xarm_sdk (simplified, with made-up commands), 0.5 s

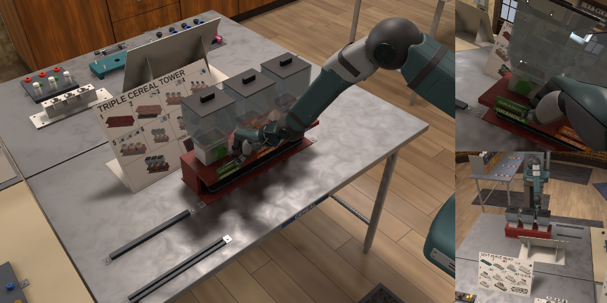R 703 191 935, 16 33 -93, 98 -14 12, 0, tips 15 39 124, 16 53 126, 6 45 63. Base. Camera -35 798 1811, 59 -46 -66, -64 -77 -4
arm.set_servo_cartesian([703.2, 191.1, 935.3, 172.8, -20.6, 84.2])
arm.set_gripper_position(0)
arm.move_thumb(15.5, 39.0, 124.4)
arm.move_index(16.3, 53.3, 126.1)
arm.move_middle(6.1, 44.6, 63.3)
base.move(0.0, 0.0, 0.0)

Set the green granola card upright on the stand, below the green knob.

arm.set_servo_cartesian([705.6, 189.1, 932.4, 172.8, -20.7, 83.7])
arm.move_thumb(16.1, 43.0, 123.4)
arm.move_index(17.3, 48.2, 125.0)
arm.move_middle(6.1, 44.6, 63.2)
